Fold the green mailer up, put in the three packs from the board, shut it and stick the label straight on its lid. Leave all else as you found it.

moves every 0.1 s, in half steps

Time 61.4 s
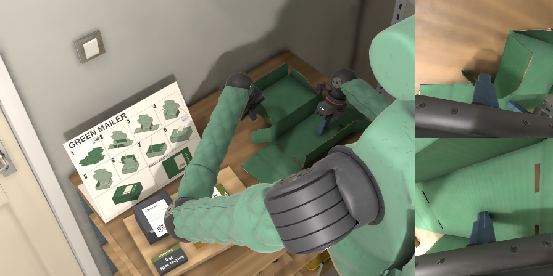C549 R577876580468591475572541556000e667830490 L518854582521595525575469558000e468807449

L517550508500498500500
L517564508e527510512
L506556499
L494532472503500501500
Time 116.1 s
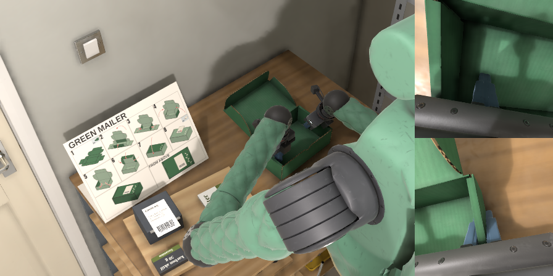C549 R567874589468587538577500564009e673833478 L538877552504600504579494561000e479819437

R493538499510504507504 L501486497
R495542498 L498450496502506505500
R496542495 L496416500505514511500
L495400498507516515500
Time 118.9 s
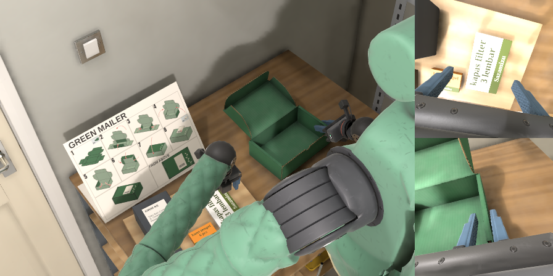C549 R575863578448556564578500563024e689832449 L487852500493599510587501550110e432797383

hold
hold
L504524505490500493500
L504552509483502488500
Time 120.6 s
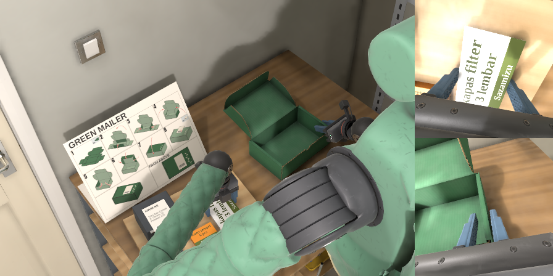C549 R575863578448556564578500563024e689832449 L487871502499600500587501549087e437802387

hold
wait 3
L501452497503500503500
L503412501507502506500
L509410511508510507500
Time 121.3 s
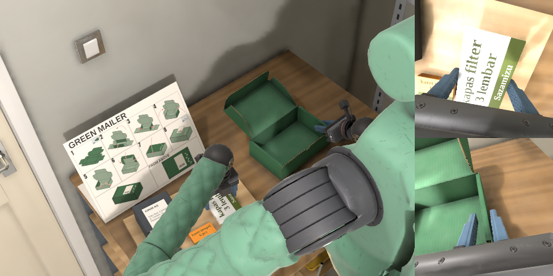C549 R575863578448556564578500563024e689832449 L487860502497600503588501548087e435800386

L521438521505522506500
L528458533503530507500
L533470538503534507500
L538474544503538507500
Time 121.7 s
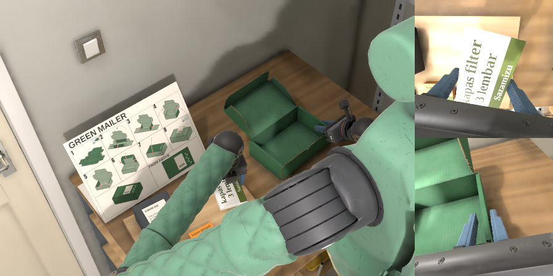C549 R575863578448556564578500563024e689832449 L493852509493599507596505527087e434799395

L540480545502538505500
L553488553500538504500e513500577
L561494560498538505500e521502589
L566496562497538503500e527504593
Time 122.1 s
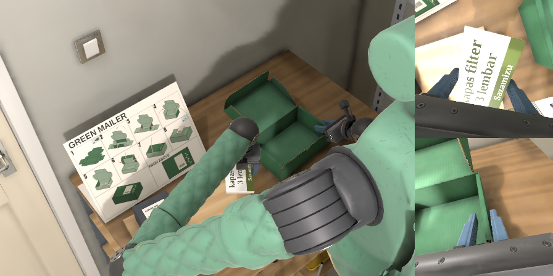C549 R575863578448556564578500563024e689832449 L505850521491599509600509498087e437799410

L567496564497538503500e531504591
L567496564497536503500e533500591
L568496566497538503500
L564496563499538503500
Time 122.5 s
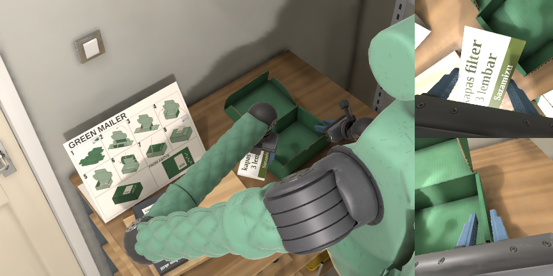C549 R575863578448556564578500563024e689832449 L519850535491599509595511471087e444799429

L565496565499538503500
L563498561496538502500
L563500561496538500500
L561500562495538498500
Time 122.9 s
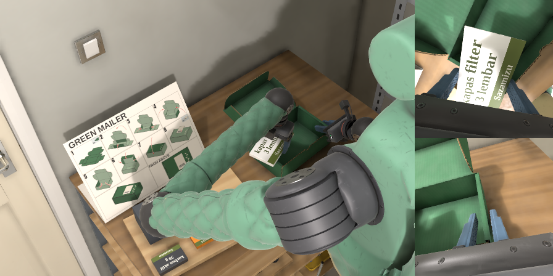C549 R575863578448556564578500563024e689832449 L533851549493599508583510445087e453797447

L561500562495538498500
L561500560496538500500
L560506558495536498500
L548536546491522495500e555494558
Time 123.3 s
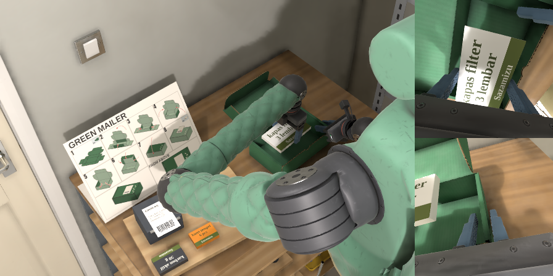C549 R575863578448556564578500563024e689832449 L545853562496600504566506425087e464794463

L538570535490508492500e560510539
L521592517494500492500
L505594502
L498576495
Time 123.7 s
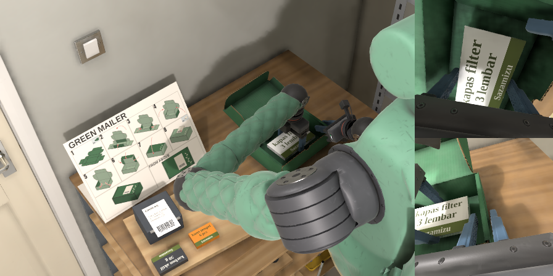C549 R575863578448556564578500563024e689832449 L549872566500600500565500424087e473798466

L498544495500500500515
L498518496
hold
hold
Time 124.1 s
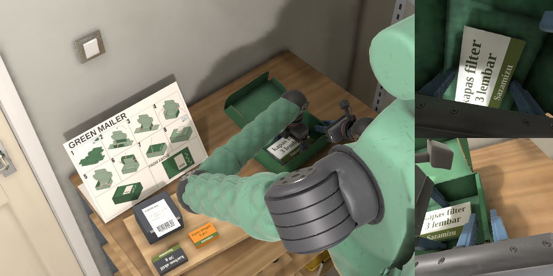C549 R575863578448556564578500563024e689832449 L549876566500600500565500424102e475800465

L499498498
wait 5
L498496496
hold
L498496496
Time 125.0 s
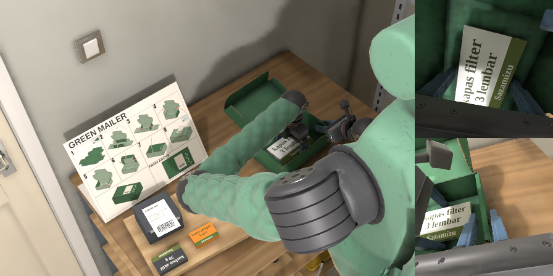C549 R575863578448556564578500563024e689832449 L549876565500600500565500424102e475800465

L498496496
hold
L499490498503498501500
L498452496506488504500
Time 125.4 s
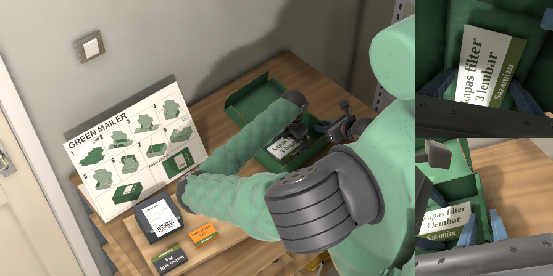C549 R575863578448556564578500563024e689832449 L549876565500600500565500424102e475800465

L498408495510476507500
L498386495512472508500e476478505
L492392488512470508500e476480505
L474418468509470505500
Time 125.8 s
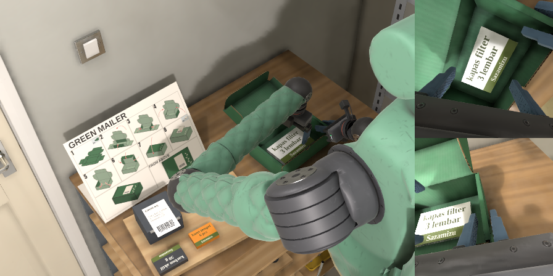C549 R575863578448556564578500563024e689832449 L548855564494599508578510439102e469796464

L456450443505470502500
L439470424504468498500
L432476414504468498508
L432482408501470497500
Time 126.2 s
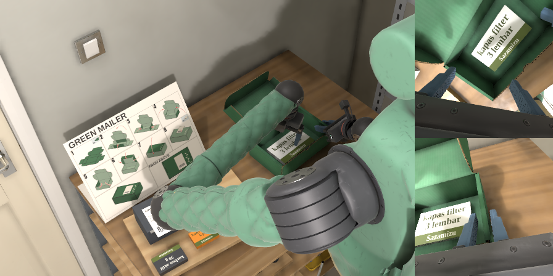C549 R575863578448556564578500563024e689832449 L536847550492599510590512459103e458799450

L433484412501470497500
L430492413501472497500e447502412
L425496413501476497500
L424498416501478497500
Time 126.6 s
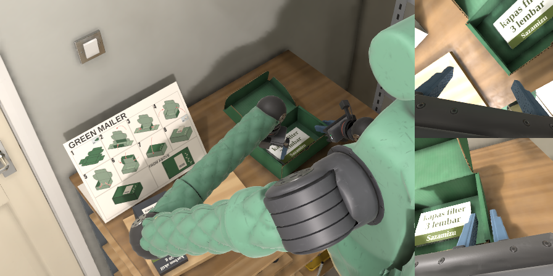C549 R575863578448556564578500563024e689831449 L522845532492599510597510477110e446799430

L426500415501478497500
L424500416502478499500
L424500416502478499500
L426500415501476497500e455474402
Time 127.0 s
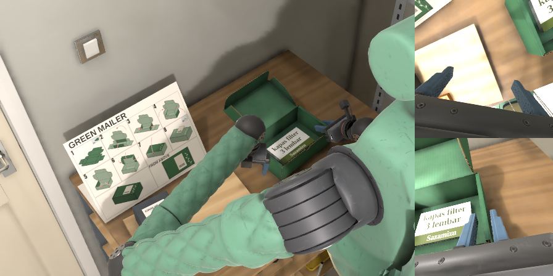C549 R575863578448556564578500563024e689831449 L505845515492599510599509494110e435797408

L429500416501476497500
L425498418502478499500
L427500417502478499500
L427500417501478497500
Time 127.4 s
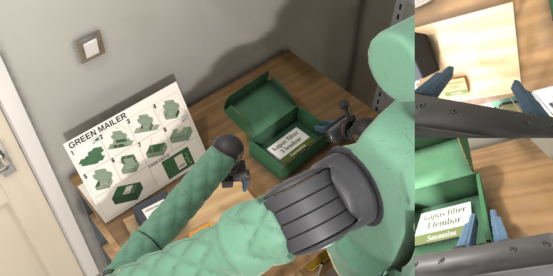C549 R575863578448556564578500563024e689831449 L489845498492599510599507511110e426790386

L427500417501478497500
L430498420502478499500e467440409
L427498417502476499500
L427498417501478497500
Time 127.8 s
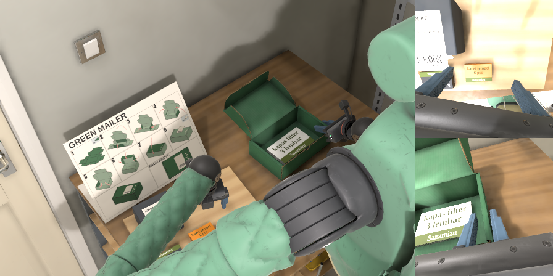C549 R575863578448556564578500563024e689832449 L473846480492599510596505527110e419777365

L427498417501478497500
L429498418502478499500
L430498420502478499500
L429498418501478497500
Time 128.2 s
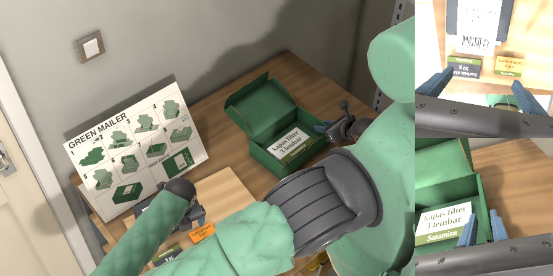C549 R575863578448556564578500563024e689832449 L457846463492599510590503543110e415759346

L435498424501478497500
L459498453
L488498483500496500500
hold
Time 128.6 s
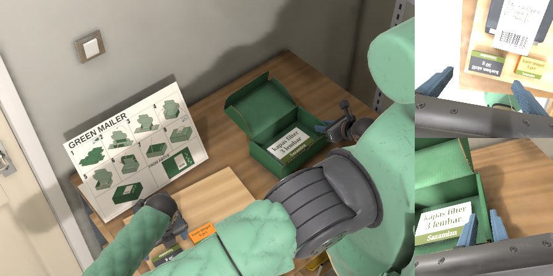C549 R575863578448556564578500563024e689832450 L448846453492599509586502552110e413746337

hold
hold
hold
L504496498
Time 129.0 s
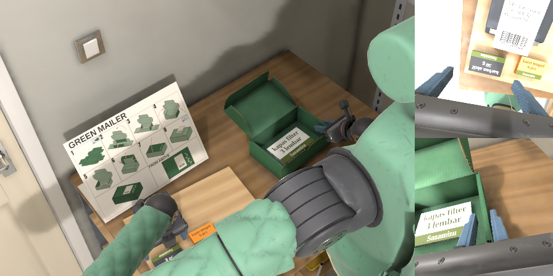C549 R575863578448556564578500563024e689832450 L448846453492599509586502552110e413746337

L506496499
hold
hold
hold
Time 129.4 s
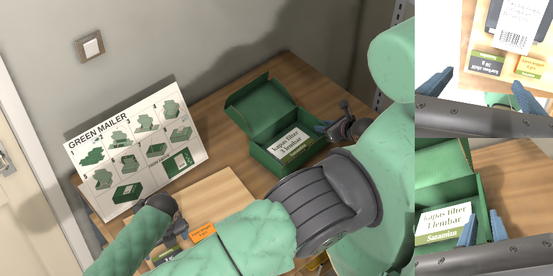C549 R575863578448556564578500563024e689832450 L448846453492599509586502552110e413747337

L502538508493500494500
L500580515485500487500
L500602515486500489500e515580544
L500592509492500493500
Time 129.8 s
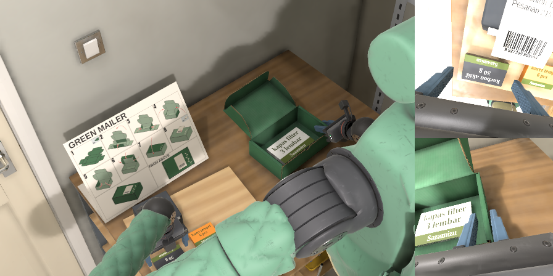C549 R575863578448556564578500563024e689832450 L448863456499600501586500551110e415758343

L503570503497500497500
L504540498
L504516498
L504504498
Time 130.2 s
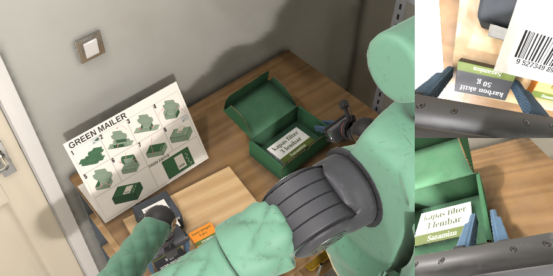C549 R575863578448556564578500563024e689832449 L448871456500600500586500552110e417764345

hold
L502496499500500500478
hold
hold
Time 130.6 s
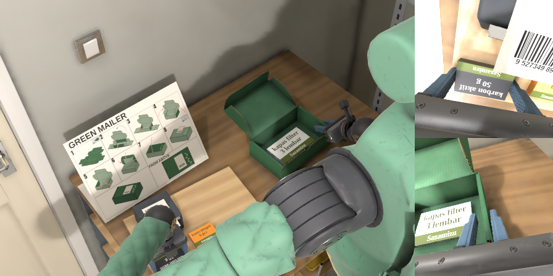C549 R575863578448556564578500563024e689832450 L448871456500600500586500552094e417764345

hold
hold
L502498499500500500493
L502498499500500500504
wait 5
L502452499503500503500
L504408500504500505500
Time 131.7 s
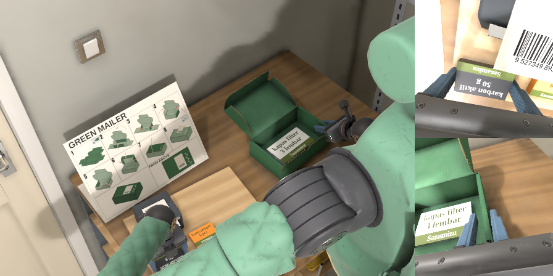C549 R575863578448556564578500563024e689832450 L448868456499600501586500552094e417762344

L510396508505500506500
L519410522507500506500
L538434549507498506500
L554456574507494506500
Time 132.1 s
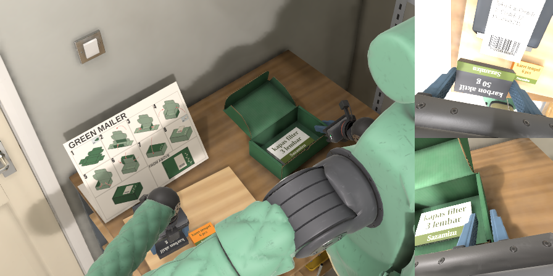C549 R575863578448556564578500563024e689832449 L452849461495600506585501552094e414757344

L566470586507494506500
L565476585506496504500e518578578
L574484580503496503500e524580586
L578492579e531582591
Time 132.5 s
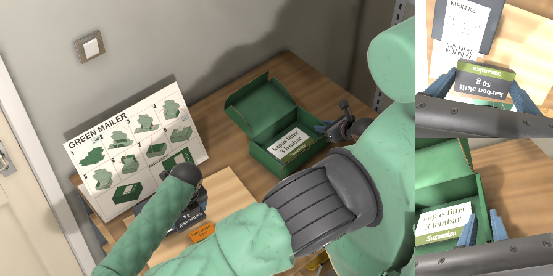C549 R575863578448556564578500563024e689832449 L465845478492599509583502555094e419774360

L581496577500498500500e536582593
L579498576500498500500e537576595
L579496576e540568598
L579498576503498501500e545562598
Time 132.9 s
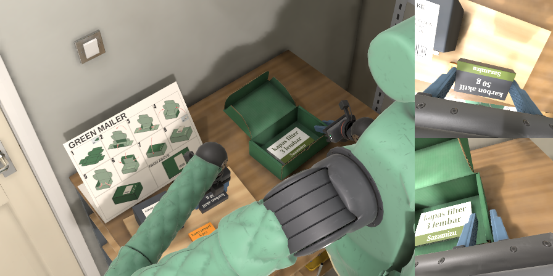C549 R575863578448556564578500563024e689832449 L482845495492599509583502556094e427790380

L579496576502496499500e547556597
L581496577
L579496576500498500500
L579498576
